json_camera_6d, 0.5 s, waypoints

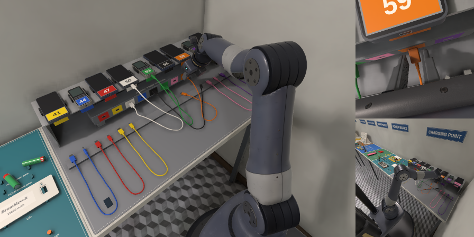R 43 -188 917, -32 29 90, 77 -48 42, 23. Base. Camera 597, -2 -68 -73
{"arm": {"position": [0.043, -0.188, 0.917], "rotation": [-0.555, -0.829, 0.072, 0.769, -0.478, 0.424], "gripper": 0.023}, "base": [0.000, 0.000, 0.000]}

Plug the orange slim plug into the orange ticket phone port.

{"arm": {"position": [0.046, -0.188, 0.899], "rotation": [-0.594, -0.803, 0.051, 0.729, -0.510, 0.457], "gripper": 0.020}, "base": [0.000, 0.000, 0.000]}
